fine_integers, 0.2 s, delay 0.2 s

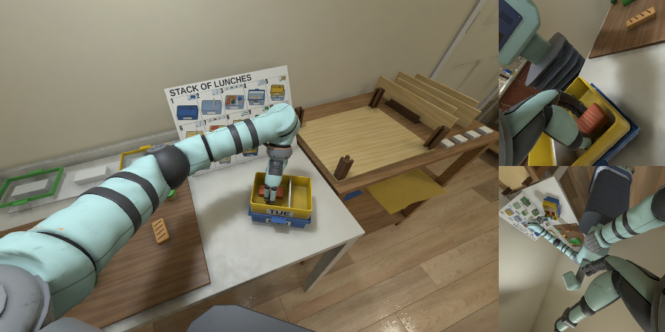R 140 -453 630, 38 83 41, -28 53 -80, 81, tips 13 -10 103, 18 89 104, 3 90 105. L 474 71 77, 10 1 -99, 99 11 10, 38, tips 13 -14 105, 21 -65 106, 6 -64 105. Base. Head 16 42. Camera 136 21 570, 63 21 -75, 28 -96 -4
13951,-45291,62957,-10249,5092,603,8060,1263,-1035,10330,1781,8898,10428,342,8963,10528,47437,7097,7664,20454,22879,1147,3763,1284,-1422,10463,2052,-6462,10552,552,-6429,10546,0,0,0,2809,7272

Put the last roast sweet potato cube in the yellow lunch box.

13919,-45281,62968,-10251,5094,604,8060,1258,-1031,10331,1785,8896,10429,337,8961,10529,47400,7032,7877,20044,22612,1962,3871,1292,-1348,10462,2050,-6515,10550,551,-6477,10543,-3,10,-2,2801,7264
